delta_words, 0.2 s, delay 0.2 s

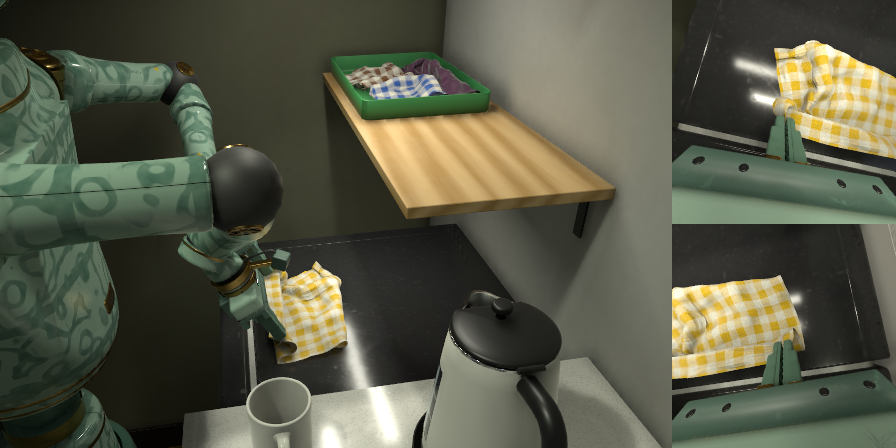R -109 629 759, 44 89 10, 21 1 -98, 2. L -151 632 960, 44 89 10, 21 0 -98, 2. Base. Camera 679, -1 48 87, 100 1 0

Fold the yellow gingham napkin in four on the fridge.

R left 4 down 26 near 1 tipright 1 close 2 L left 2 down 26 near 1 tipright 1 close 1 B500500500
